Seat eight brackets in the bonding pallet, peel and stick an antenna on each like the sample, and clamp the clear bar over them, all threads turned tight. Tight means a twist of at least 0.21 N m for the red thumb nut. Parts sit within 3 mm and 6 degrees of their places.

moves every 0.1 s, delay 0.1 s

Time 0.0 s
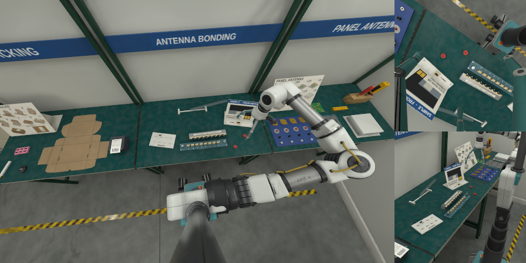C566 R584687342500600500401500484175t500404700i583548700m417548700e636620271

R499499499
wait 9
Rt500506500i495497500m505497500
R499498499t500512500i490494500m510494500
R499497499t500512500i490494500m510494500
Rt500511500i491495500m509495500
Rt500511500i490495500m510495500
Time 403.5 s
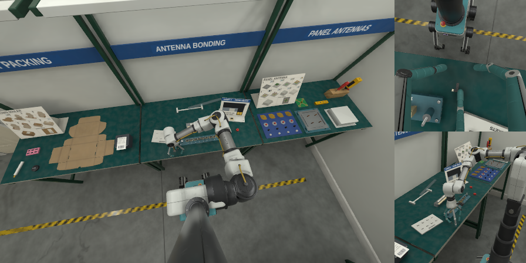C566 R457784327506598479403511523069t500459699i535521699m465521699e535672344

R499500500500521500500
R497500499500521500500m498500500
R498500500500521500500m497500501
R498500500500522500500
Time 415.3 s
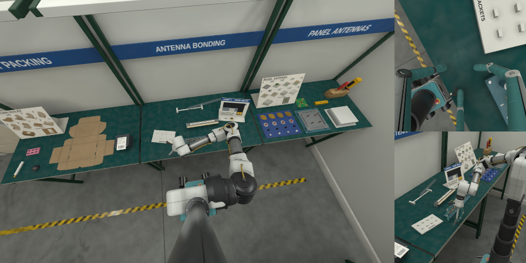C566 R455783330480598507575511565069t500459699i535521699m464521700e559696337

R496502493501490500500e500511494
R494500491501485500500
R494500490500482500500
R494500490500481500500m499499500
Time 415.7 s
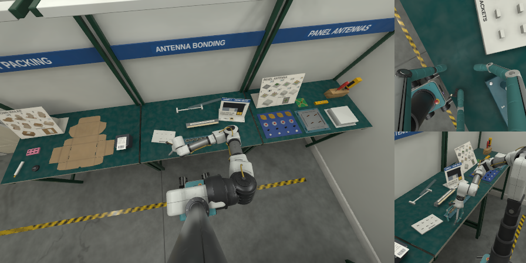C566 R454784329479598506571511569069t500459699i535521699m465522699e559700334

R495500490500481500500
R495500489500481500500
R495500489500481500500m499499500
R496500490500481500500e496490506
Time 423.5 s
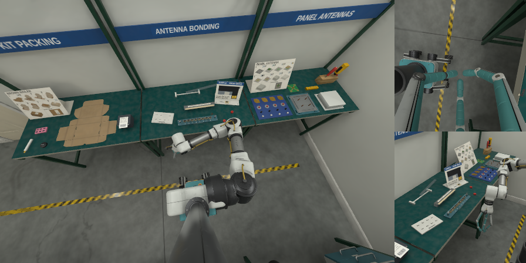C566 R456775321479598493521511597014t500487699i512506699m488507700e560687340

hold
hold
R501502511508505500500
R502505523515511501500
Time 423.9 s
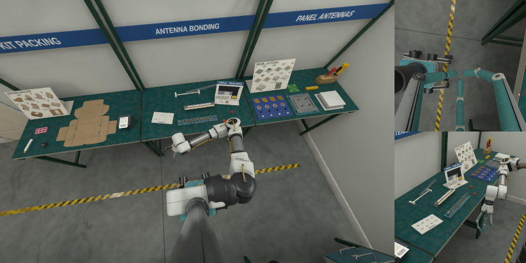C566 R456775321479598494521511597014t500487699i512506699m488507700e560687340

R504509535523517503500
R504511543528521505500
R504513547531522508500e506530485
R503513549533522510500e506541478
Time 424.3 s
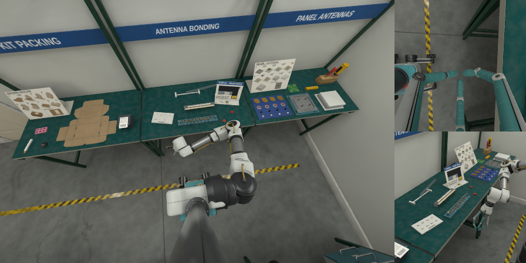C566 R457777334478595520538490592014t500487699i512506699m488507700e561691338

R503513550533522512500e510556465
R503514549533521514500e512568452
R504514547531519514500e512569446
R505515542528516513500e509561446
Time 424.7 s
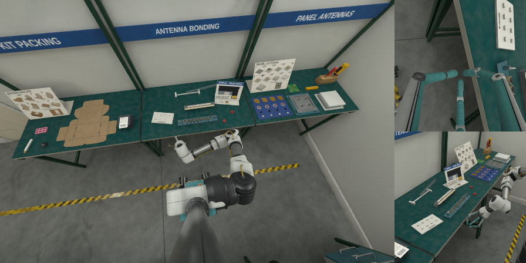C566 R458781353475579556560468573014t500487699i512506699m488507700e563706330

R503515533521511510500e505547454
R500515524514506506500e502534464
R499511514507503503500e500520478
hold
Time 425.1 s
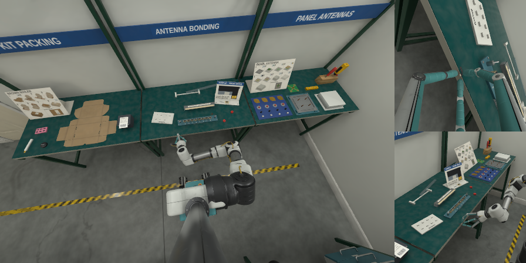C566 R458784365476563574572461557014t500487699i512506699m488507700e564723315

hold
R499500500
hold
hold
R498501502493500498500e499501499
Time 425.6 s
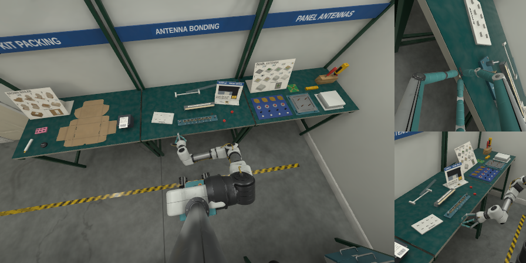C566 R458785366476562575573460556014t500487699i512506699m488507700e564725313

R497503503487500496500e497502498
R496505503487499496500
R497506502
R497506502
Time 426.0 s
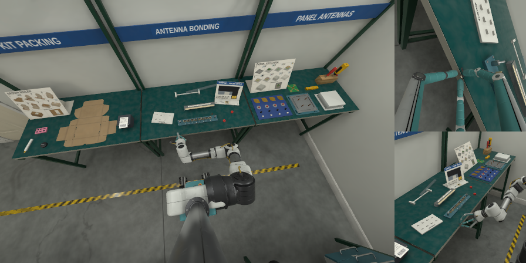C566 R458787367478570568571464560014t500487699i512506699m488507700e563726312

R497504503
hold
R496500502
hold
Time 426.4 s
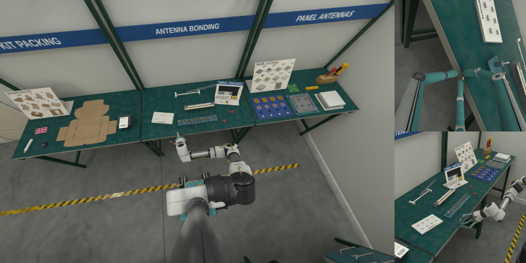C566 R457789368478572566571465561014t500487699i512506699m488507700e562726312

hold
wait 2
R500499499
R500499499499501500500
R500499500494501498500
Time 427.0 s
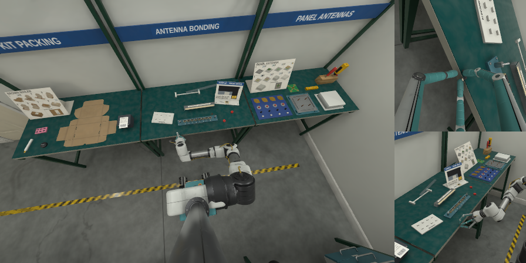C566 R457789368478572566571465561014t500487699i512506699m488507700e562726312

R499497501489501497500
R497496503486500495500
R497496503485500495500
R497496502486500495500
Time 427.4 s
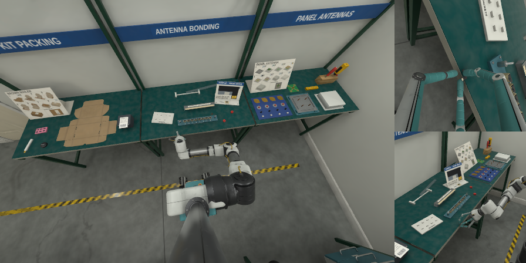C566 R457789368481579559570469564014t500487699i512507699m488507700e560725314

R498496502488500496500
R498497501490500497500
R498498500492500497500
R498498500e496493508
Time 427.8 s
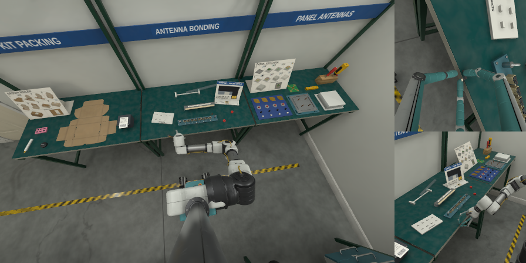C566 R456788368484586548569475568015t500487699i512508699m487507700e557722317

hold
hold
Rm502500499
Ri499498500
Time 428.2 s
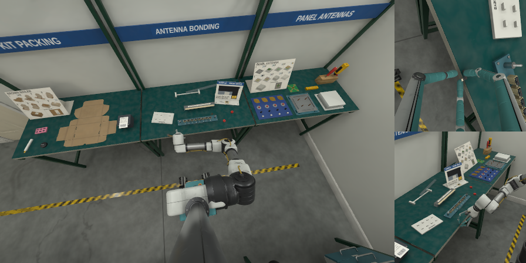C566 R456788368485588545569476569016t500487699i512508699m487507700e556720319

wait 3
Rm503499499
Ri499497500
R499499499
hold
hold
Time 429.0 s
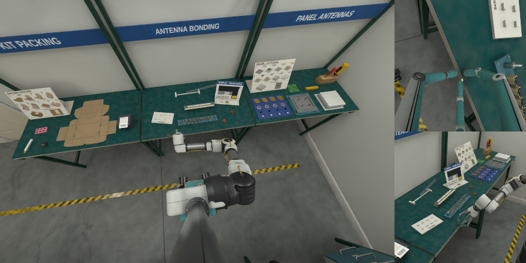C566 R456788368485588545569476569015t500487699i512507700m487507700e556720319

R499499499499500500500m504499499
hold
R499498500
Ri498498499
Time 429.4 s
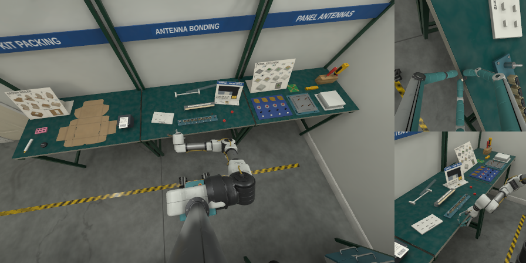C566 R456788368485588545569477569015t500487699i513507700m487507700e556720319

R498498500499500499500
hold
Rm501500500
R500499499500500500500m499500500
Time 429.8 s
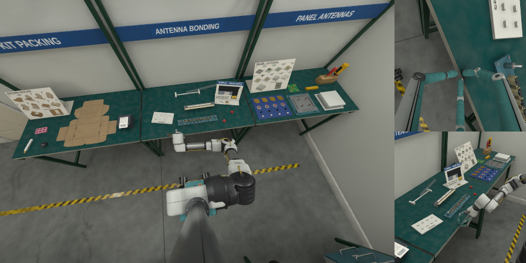C566 R456788368486589544569477569012t500487699i512506699m490506699e556720320

R500499499i499500500
Rm498501500
Ri500501500
Ri501501500
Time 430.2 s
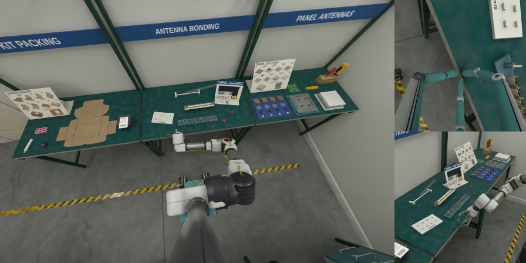C566 R456788368486589544569477569013t500487699i511506699m488507699e556720320

hold
R499499499501500500500
R500500498505500501500
R501500497510500503500
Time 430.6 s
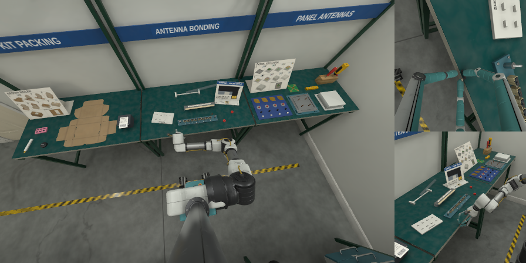C566 R456788369485589544569477569014t500487699i512506699m488507699e556720319

R502500496514500505500
R502500496516499505500
R502500496512499504500
R501499498
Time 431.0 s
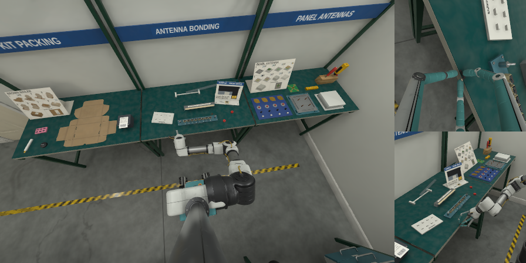C566 R457788369482581556570471565015t500487699i512506699m488507699e559723316

R501499499
hold
hold
hold
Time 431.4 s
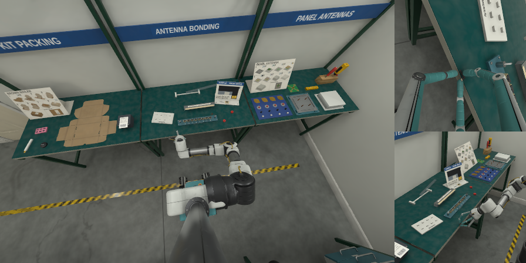C566 R457787369480578559570469565014t500487699i512506699m488507699e561724315

Rm501500501
hold
hold
hold
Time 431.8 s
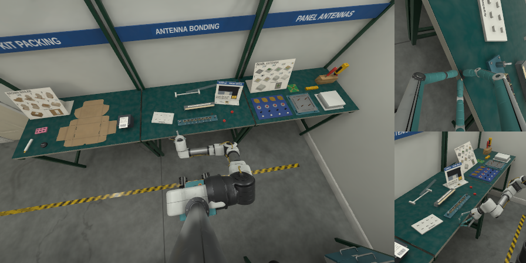C566 R457787369480578559570469565014t500487699i512506699m488507700e561724315

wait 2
R499498500m500501499
R499497500
R499496500
R499495500m501501500
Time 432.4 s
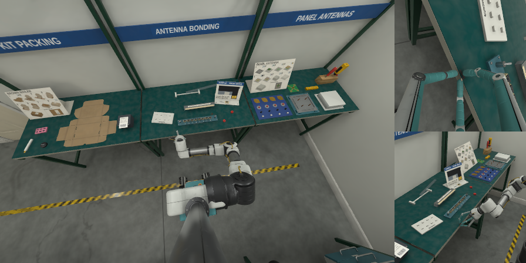C566 R457787369480578559570469565014t500487699i512506699m487507699e561724315

R499494501
R499493502
R498492502m502501500e500495505
R498492503m503502500
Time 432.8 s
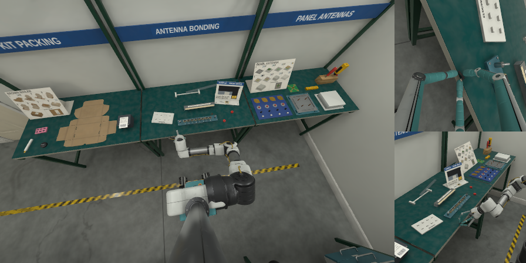C566 R457786369480578559570469565015t500487699i512506699m486506699e561724315

R498493502m501500500
R498493502m500499500
hold
hold
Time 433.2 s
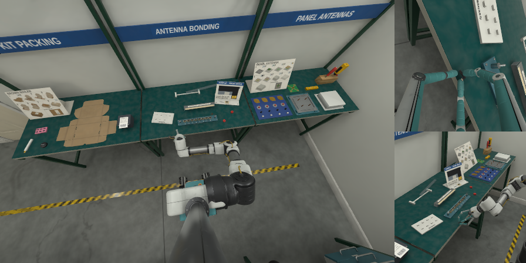C566 R457784370480578559570469565014t500487699i512506699m489507699e561723316

hold
hold
R509497508501501500500
R519494517501502500500
R531492527500503500500e525489506
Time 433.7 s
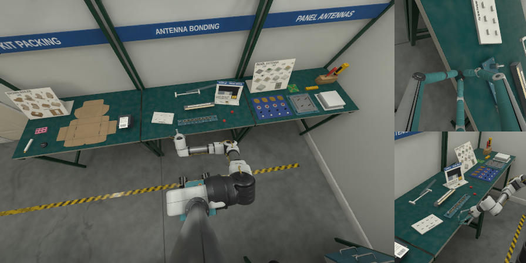C566 R457783371480578559570469564014t500487699i512506699m488507699e561722317

R537490532500504500500e529485508
R541489535500504500500e531483508
R542489536500504500500e531484506
R542489536500504500500e530484505
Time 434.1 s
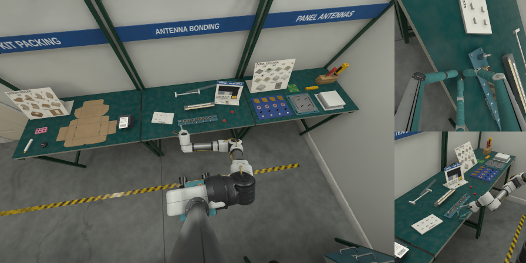C566 R467781380482578560572469562014t500487699i512506699m488507699e569719319

R542488536500504500500e528484505
R542489536500504499500e527483504
R542489536500504499500e526483504
R542488536501504500500e525483503
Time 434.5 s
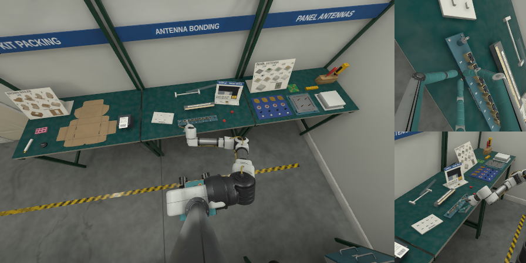C566 R481778392485578560575469559014t500487699i512506699m488507699e578714320

R541489535501504500500e523484502
R535493530501504500500e519487501
R528497524
R517500515
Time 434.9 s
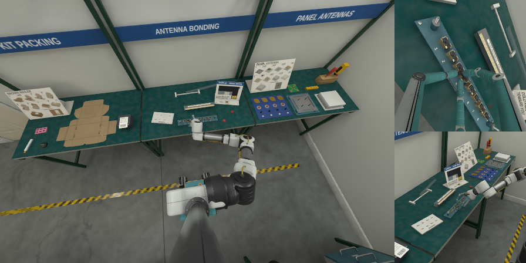C566 R494775403488578561577469555014t500487699i512506699m488507699e584709321

hold
hold
hold
R500499499
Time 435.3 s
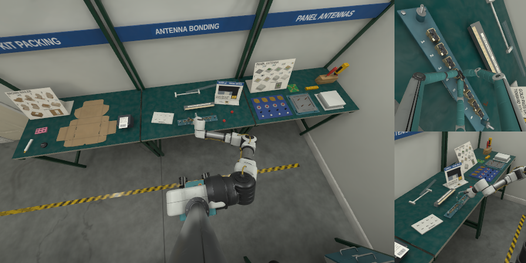C566 R498775407489578562578469554014t500487699i512506699m488507699e586707321

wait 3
R500503497
R502506495
R502508495
R501507497
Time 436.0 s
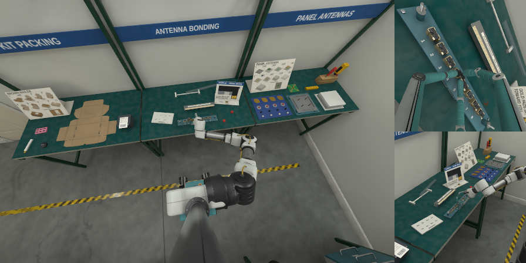C566 R498776407489578562578469554014t500487699i512506699m488507699e586708320

R500506498
R499505499500499500500
R500503498500493500500
R501501498500487500500
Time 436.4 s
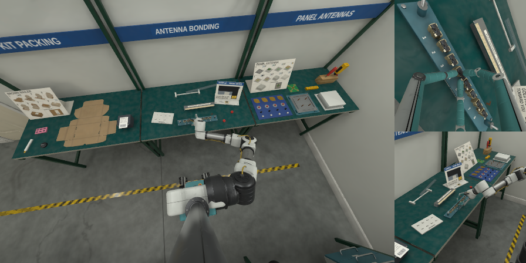C566 R499778406489578562578469554014t500487699i512506699m488507699e587709319

R503499498500481500500
R503498498500480500500
R502497498500484500500
R500495498
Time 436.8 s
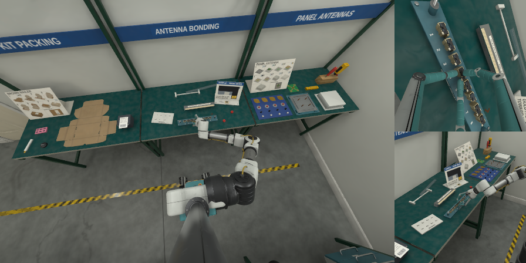C566 R499779406479578559568468566014t500487699i512506699m488507699e592706319

R500492499e507491503
R499491499
hold
hold
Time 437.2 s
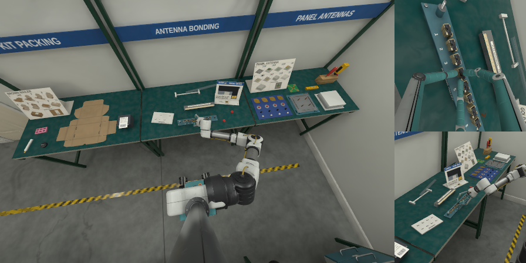C566 R499777405474578557563468571014t500487699i512506699m488507699e594703319

hold
hold
hold
hold
R496499501500511500500
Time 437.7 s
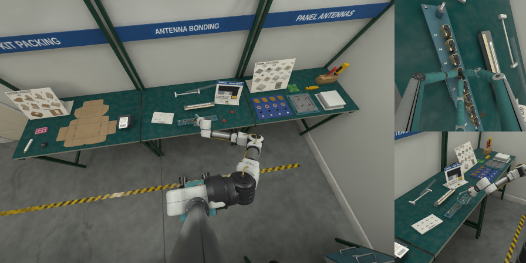C566 R499776405474578557562469572014t500487699i512506699m488507699e595702319

R494499503500520500500
R493499503500520500500
hold
hold
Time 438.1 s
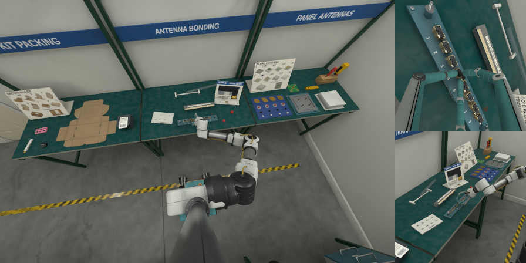C566 R498776407483578560573469561014t500487699i512506699m488507699e590706320

hold
hold
hold
R498500499500499500500
R498502498500498500500
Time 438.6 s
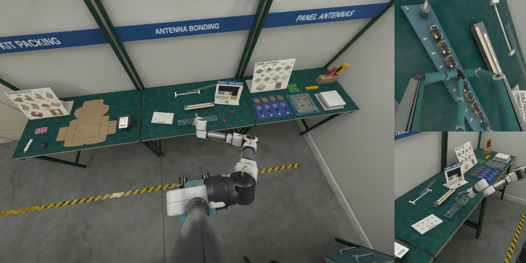C566 R498777407485578561575469558014t500487699i512506699m488507699e588707320

R498504498
R499505498
R499505499
R499505499
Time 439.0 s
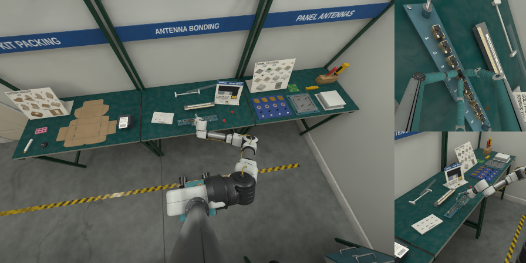C566 R498778407484578560574469560014t500487699i512506699m488507699e588708320

R499506499e500499500
R500506499
R500505499
R500504499501500500500
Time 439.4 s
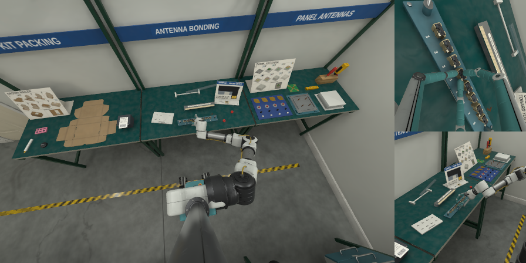C566 R498780407484578560574469560014t500487699i512506699m488507699e588708320

R500503498505500501500
R500504497509500502500
R500504497512500503500i499500501
R501504496513500503500
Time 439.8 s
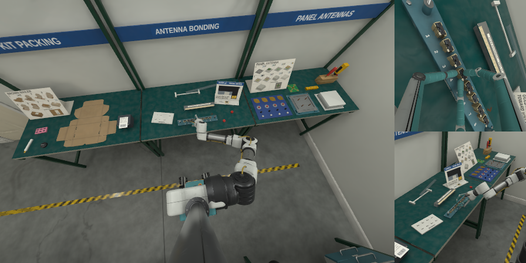C566 R498781407483575565574466558015t500486699i513507699m489507699e588710318

R501501496
R501498495t500500501m499500501
R502496495
R502494494i497499499
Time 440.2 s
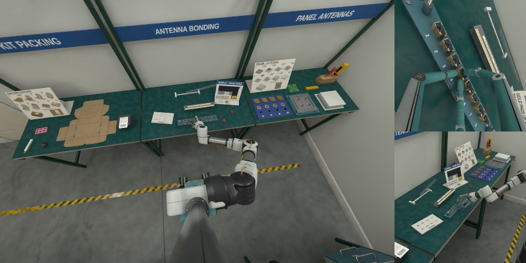C566 R498781406482568571575463555016t500486700i513507700m488507700e590713314

R502492494t500500499
R501490495501500500500i500500499
R501488496502500500500
R500487497502500501500e507495500
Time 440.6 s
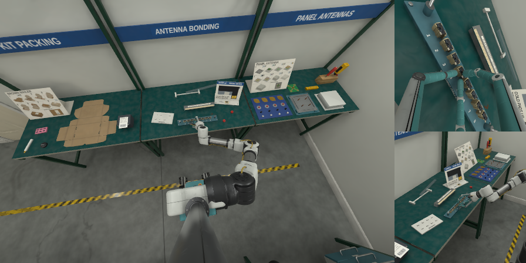C566 R499779405482567572575463554014t500486699i511507699m488507700e591713313

hold
R500493499
hold
hold
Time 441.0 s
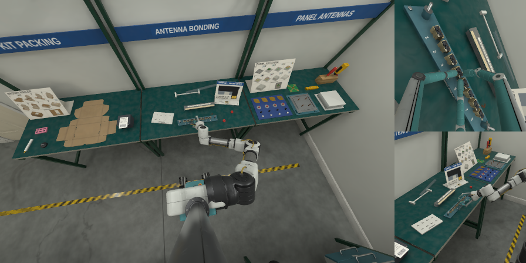C566 R499776405481566573576463554015t500486699i512507699m488507700e593712313

hold
R503488498499496495500
R508478498497492490500
R516475500494484482500
R523481502491477476500e519453523
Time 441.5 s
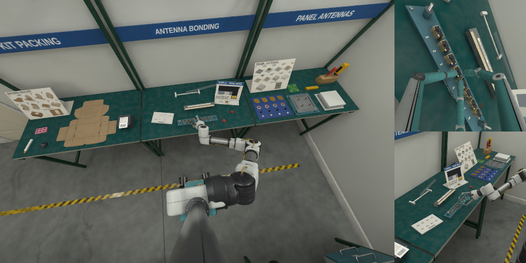C566 R500774404481567571573460556015t500486699i512507699m488507700e594710314

R527487505489472472500e518447525
R529491506488469471500
R529492506487467472500
R529492506486466473500
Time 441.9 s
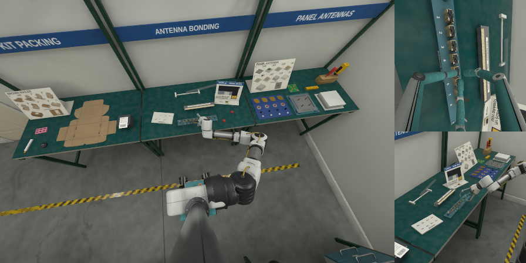C566 R508770405484579560542451576015t500486699i512507699m488507700e599695321

R529492507485465475500
R529492507485464477500
R529493507485463479500
R529493507484461481500e492465516
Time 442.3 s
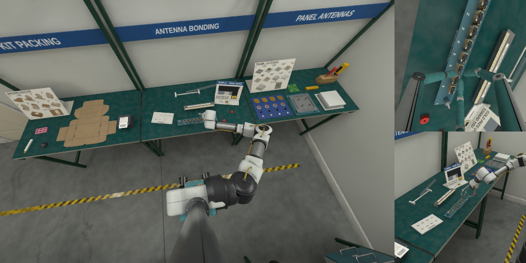C566 R518769406489590542498458590015t500486699i512507699m488507700e600681327

R529493507484460483500e489468516
R528493507483460485500e485472516
R528493507483460488500e482479516
R528494507482459489500e477484516
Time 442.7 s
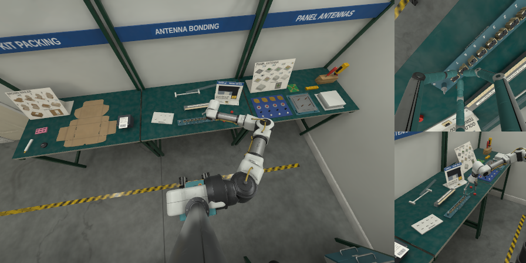C566 R527768408493597522454477586015t500486699i512507699m488507700e597671332

R528494507482459492500
R526494506483461494500
R518495504487471496500
hold
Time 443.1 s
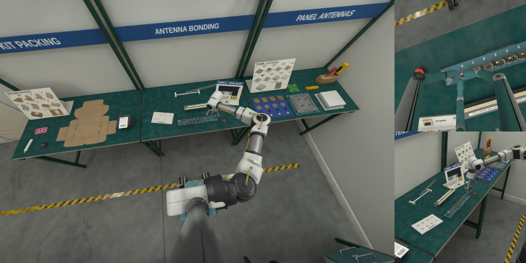C566 R537767409498600502420498560015t500486699i512507699m488507700e591667336

hold
hold
hold
hold
